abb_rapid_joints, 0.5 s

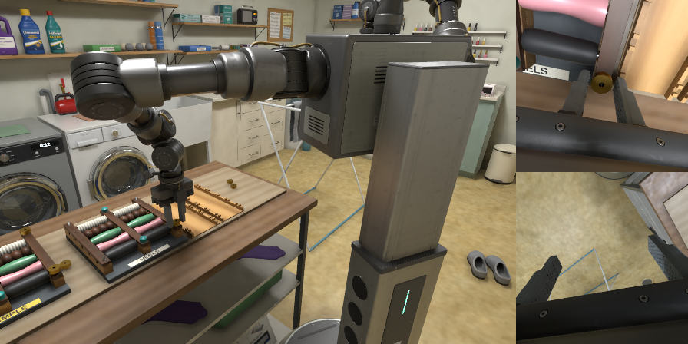R joints 135 33 -91 137 -76 43 -160, 339 -187 453, 0 0 -100, 0 100 0, 110. L joints 77 96 -115 126 -56 -20 -40, 218 522 78, 0 0 -100, 45 -90 0, 31. Torso joints 835. Base. Camera -610 589 582, 85 -34 -40, -36 -93 1
T_ROB_R: MoveAbsJ [135.3,32.7,-90.6,136.9,-75.7,43.0,-160.3], vmax, fine, tool0;
T_ROB_R: g_MoveTo 110.0;
T_ROB_L: MoveAbsJ [76.6,95.8,-115.1,126.3,-56.4,-20.4,-39.7], vmax, fine, tool0;
T_ROB_L: g_MoveTo 31.4;
Set_torso [834.6];
Set_base [0.0,0.0,0.0];

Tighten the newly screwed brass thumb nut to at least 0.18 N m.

T_ROB_R: MoveAbsJ [135.3,32.7,-90.6,136.8,-75.7,43.0,-160.4], vmax, fine, tool0;
T_ROB_L: MoveAbsJ [78.2,95.9,-116.5,126.2,-56.7,-20.1,27.5], vmax, fine, tool0;
Set_base [-0.1,0.0,0.0];
